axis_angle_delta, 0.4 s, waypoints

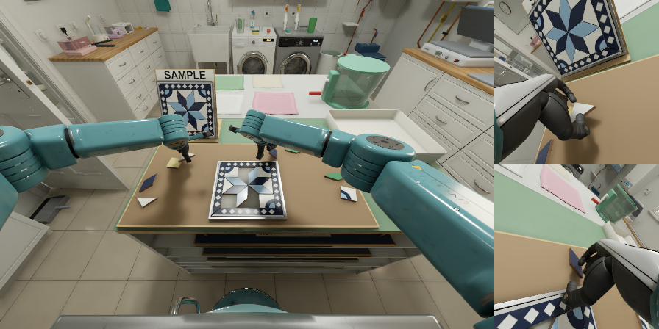R 613 -76 45, 0 1 -100, 75 -66 -1, 24, tips 16 20 107, 16 74 108, 6 43 74. L 592 238 51, 1 -1 -100, -82 -57 0, 17, tips 17 -25 107, 18 -69 107, 6 -45 63. Base. Head 0 49. Camera 147 0 510, 66 0 -75, 0 -100 0

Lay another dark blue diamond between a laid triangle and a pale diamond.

right position: 3.7 -3.4 -1.3; rotation: -0.02 -0.04 -1.00 12.2; gripper: 2.4; thumb: 0.0 0.0 0.0; index: 0.0 0.0 0.0; middle: 0.0 0.0 0.0
left position: -6.9 -9.0 -0.1; rotation: -0.02 0.00 -1.00 21.3; gripper: 0.1; thumb: 0.1 -1.1 -0.4; index: 0.1 0.9 -0.4; middle: 0.0 0.0 0.0
base: 0.0 0.0 0.0
head: -0.1 0.0
